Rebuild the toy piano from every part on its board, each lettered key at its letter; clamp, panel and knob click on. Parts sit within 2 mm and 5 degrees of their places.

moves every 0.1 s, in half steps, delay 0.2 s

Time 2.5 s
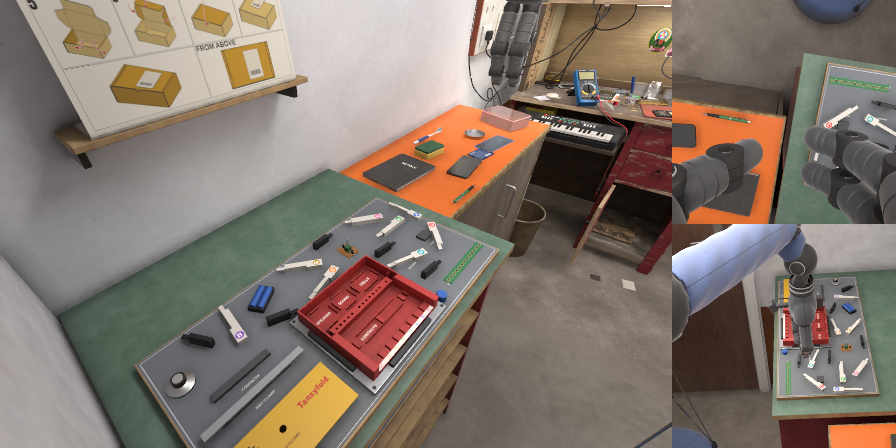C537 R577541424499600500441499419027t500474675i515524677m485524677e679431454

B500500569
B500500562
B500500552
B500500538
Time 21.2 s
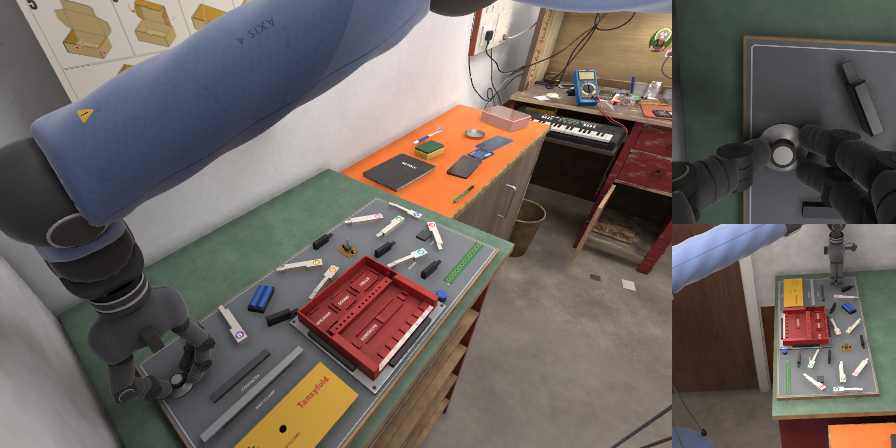C537 R431619320500600500569500572020t500478677i515521679m485521679e531494354

R506486501m500493497
R511472504
R528448511498500502500
R547434521497500504500
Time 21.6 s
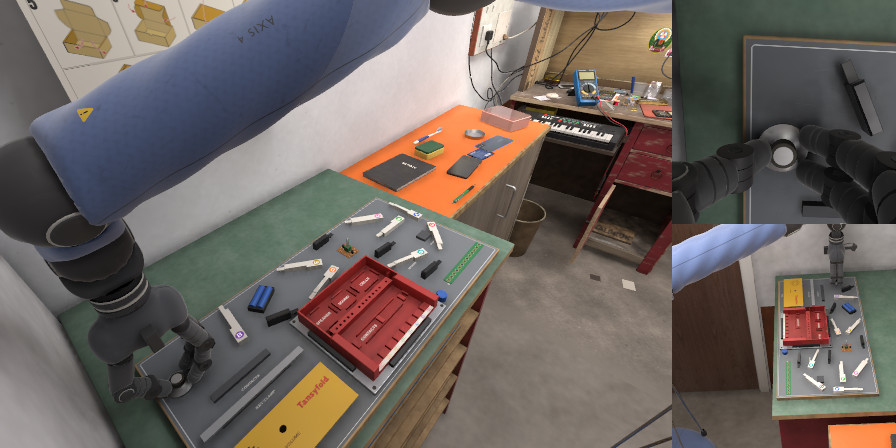C537 R432618320500600500569500572019t500479676i515521678m485521679e531494355

R567440534495500505500
R584456541493500505500
R597474548491500505500e549460633
R605488551491500505500e558468632
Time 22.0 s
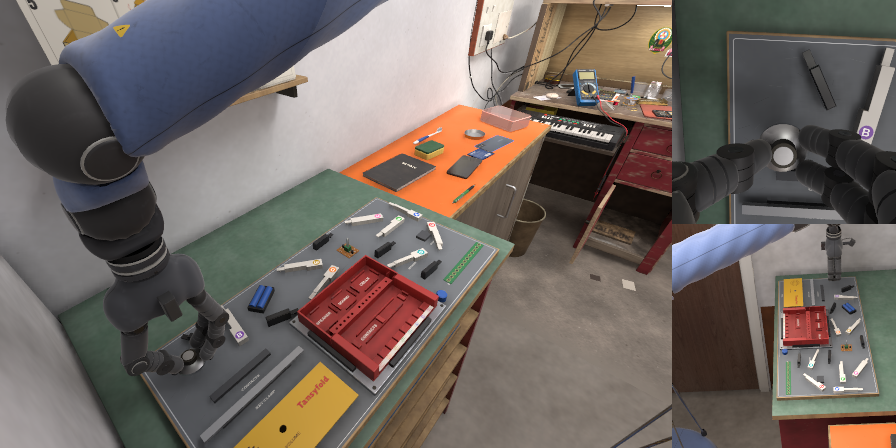C537 R440607324497600499569503572019t500479676i515521678m485521678e536482372

R613498553491500506500t500504499i500496499m500496499e565482636
R616500553491500506500t500496502i500502501m500504502
R586498540491500503500t500500502i500498501m500500502
R540500517t500501502m500499502
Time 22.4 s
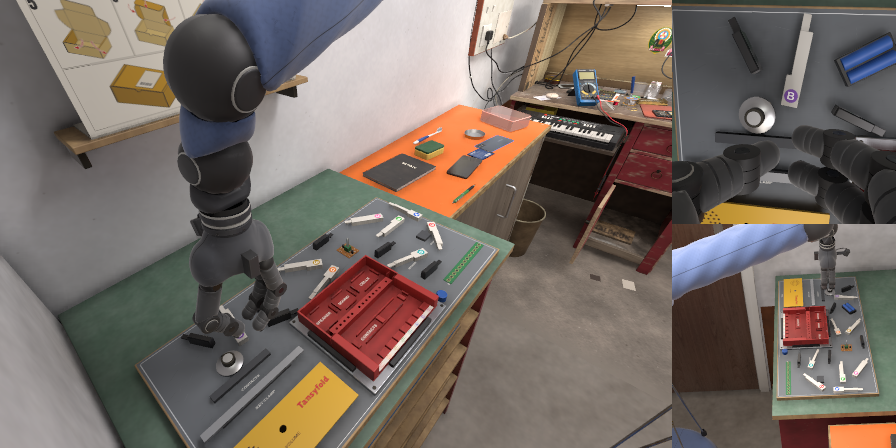C537 R461604335491599493569511572006t500486674i515515677m485514676e549473401

Rt500503501i500497501m500496501
R499500494t500504500i500496500m500495500
Rt500505500i500496500m500494500
Rt500505500i500495500m500494500
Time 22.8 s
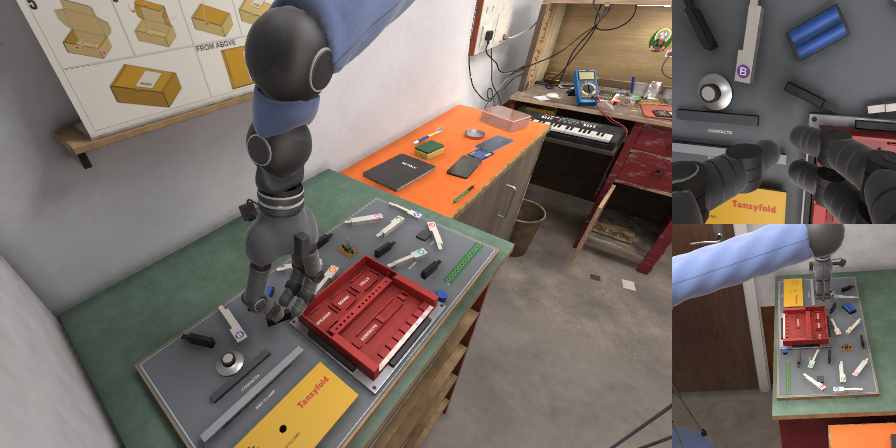C537 R472604340489599489569515571006t500486677i515514678m485514678e556473414

Rt500491500i500508500m500508500
R502496498t500482500i500517500m500518500
R501492496
R501486496i500509500m500510500
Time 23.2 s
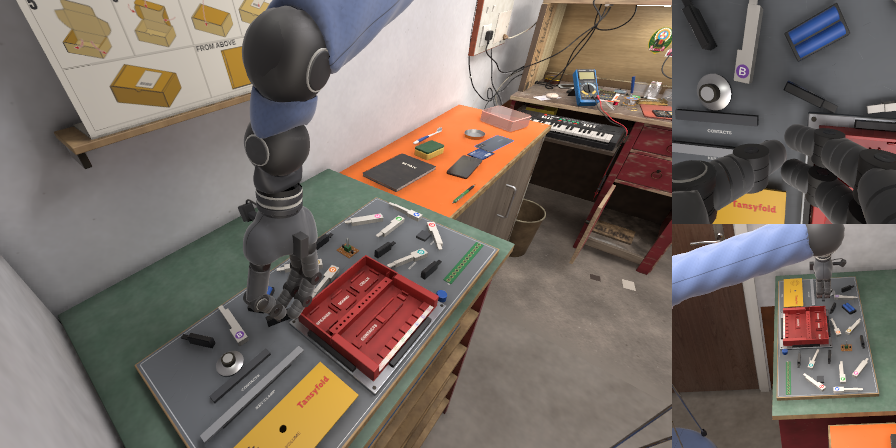C537 R472604340490599489569515571000t500488677i515511678m485510678e556473414

R501478496
R502468498
R502462498
R500460500
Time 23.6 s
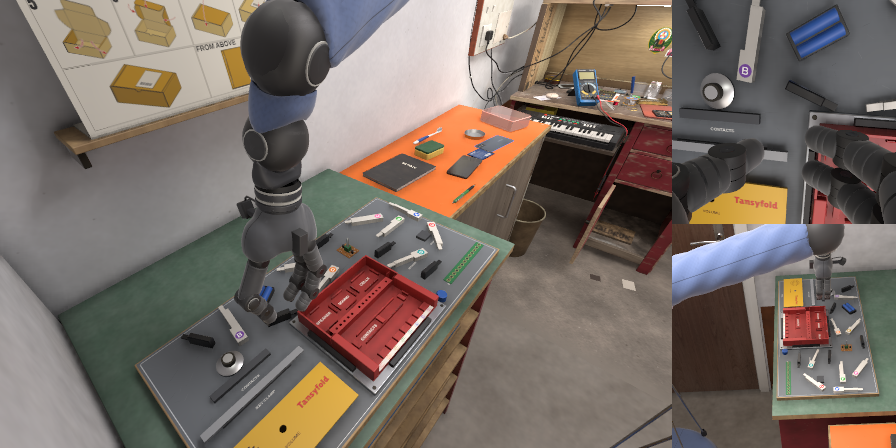C537 R472602340490599489569515571031t500472677i515526678m485526678e556472414

R500466498
R500476498
R500486498
R500492498
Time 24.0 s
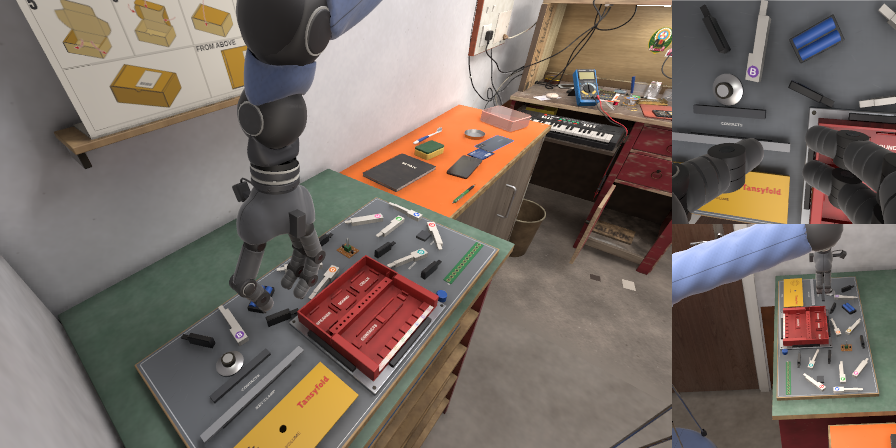C537 R472595340490599489569515571032t500472677i515526678m485527678e558468414

hold
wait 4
R501496496
hold
hold
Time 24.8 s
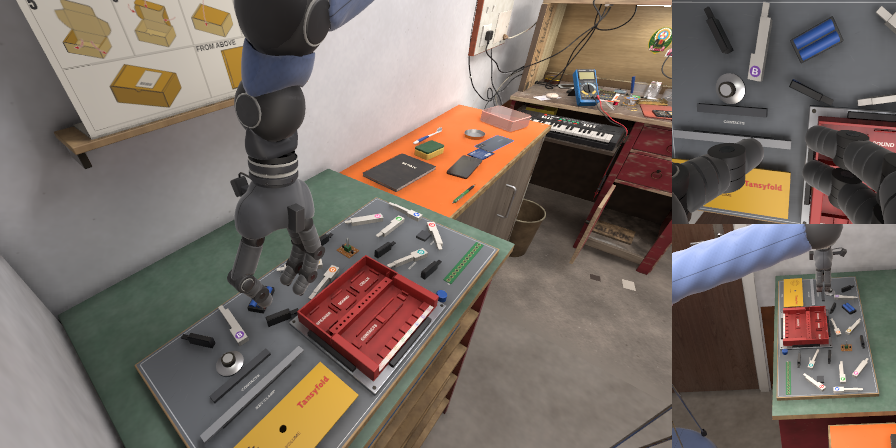C537 R472593340490599489569515571032t500472677i515526678m485527678e558467414

hold
R495498495502496500500
R486498489502490498500
R469506480505480495500
R452516471507470493500
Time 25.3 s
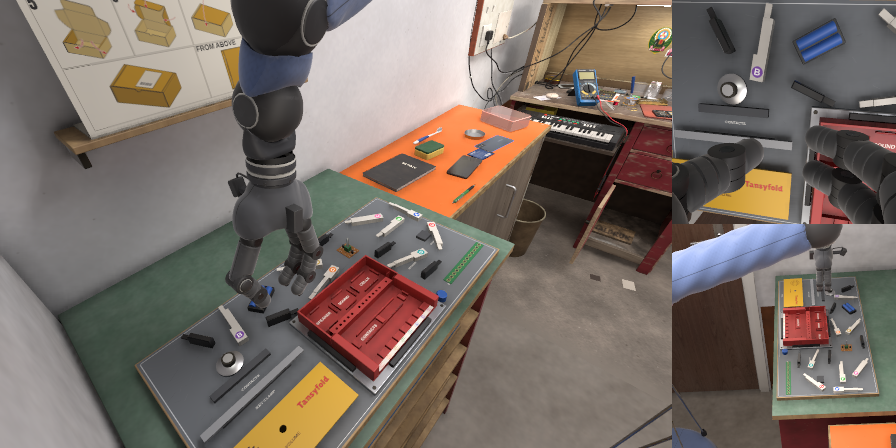C537 R471593339490599490567514573032t500472677i515526678m485527678e558467414

R436538462509458494500
R426558458511454496500
R432572461511456496500
R444570470511464498500
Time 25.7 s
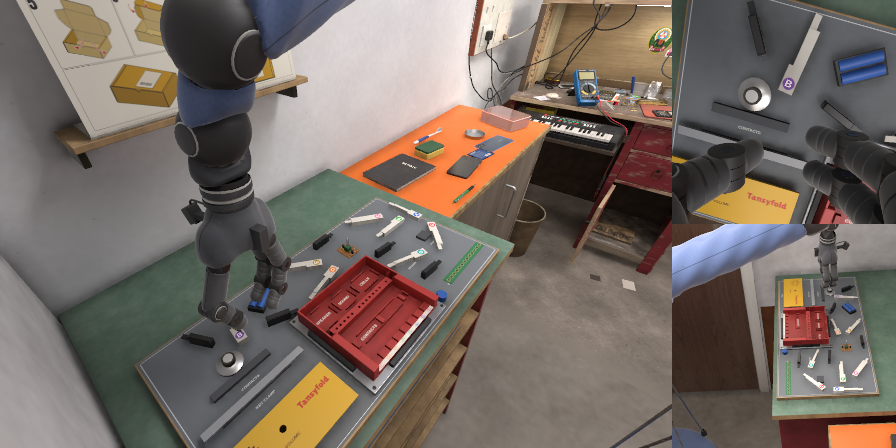C537 R460599334497600493548507588032t500472677i515526678m485527678e548468398

R465550480508476501500
R482528489506486503500
R493510495e490530486
R499506496502496500500e494532497
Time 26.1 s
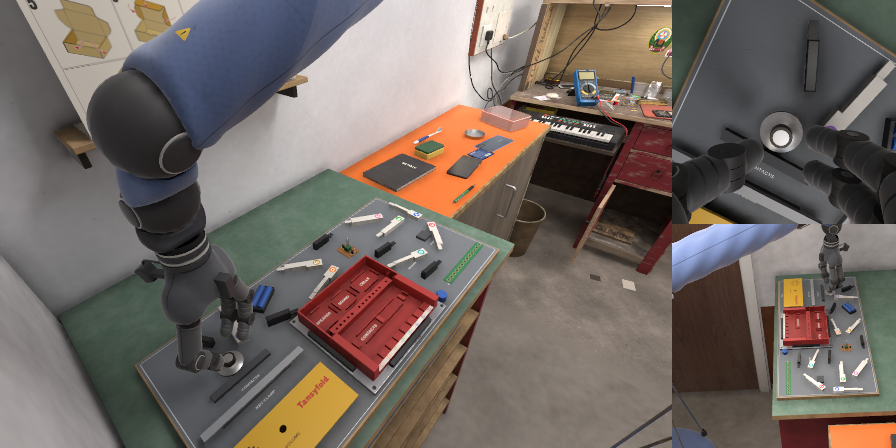C537 R449612328501600499527501596032t500472677i515526678m485527678e538476377

hold
R499500496
hold
hold
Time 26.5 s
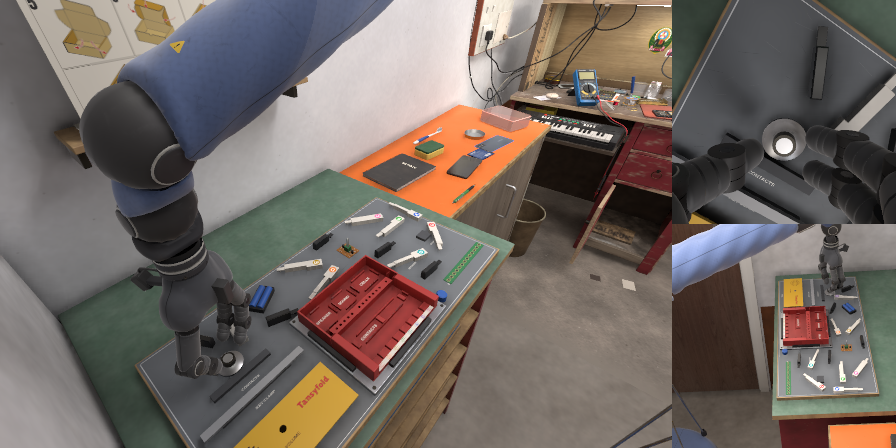C537 R448613328500600500524500597032t500472677i515526678m485527678e537480376

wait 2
R502498498
R504502499
R504506499
R504508499
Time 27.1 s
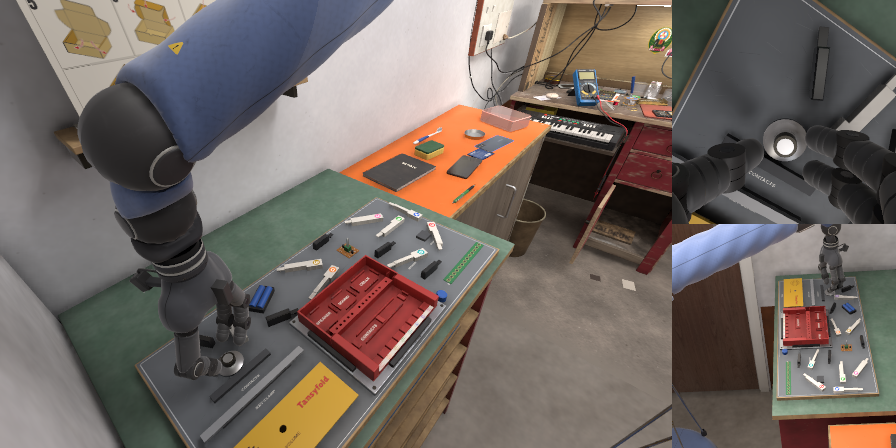C537 R448613328500600500524500597032t500472677i515526678m485527678e537480375

R504510499
R502510498
R502510498
R501508496
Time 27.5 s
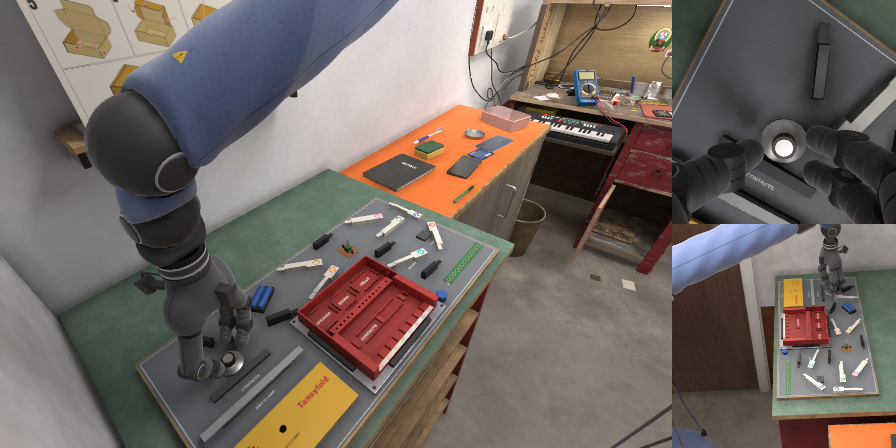C537 R449616328500600500524500597032t500472677i515526678m485527678e537481375

R503510496
R502508498
R502504498
R500500498
